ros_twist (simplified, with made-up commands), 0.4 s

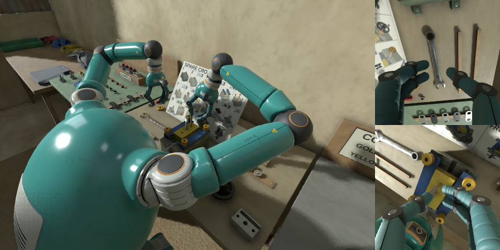R 402 -18 1012, -17 30 -94, 46 -82 -34, 16, tips 0 -17 145, 12 16 146, -12 16 147. L 373 196 998, -1 0 -100, -99 17 1, 28, tips 0 23 145, 12 -22 146, -12 -21 147. Base. Camera -96 -437 1453, 58 54 -61, 69 -72 2

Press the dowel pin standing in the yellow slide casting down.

right_twist: {linear: {x: -0.001, y: 0.000, z: -0.034}, angular: {x: -0.01, y: 0.02, z: 0.00}}
right_gripper: {position: 0.016}
right_thumb: {thumb_x: 0.000, thumb_y: 0.000, thumb_z: 0.000}
right_index: {index_x: 0.000, index_y: 0.000, index_z: 0.000}
right_middle: {middle_x: 0.000, middle_y: 0.000, middle_z: 0.000}
left_twist: {linear: {x: 0.000, y: 0.000, z: 0.000}, angular: {x: 0.00, y: 0.00, z: 0.00}}
left_gripper: {position: 0.028}
left_thumb: {thumb_x: 0.000, thumb_y: 0.000, thumb_z: 0.000}
left_index: {index_x: 0.000, index_y: 0.000, index_z: 0.000}
left_middle: {middle_x: 0.000, middle_y: 0.000, middle_z: 0.000}
cmd_vel: {linear: {x: 0.000, y: 0.000}, angular: {z: 0.000}}
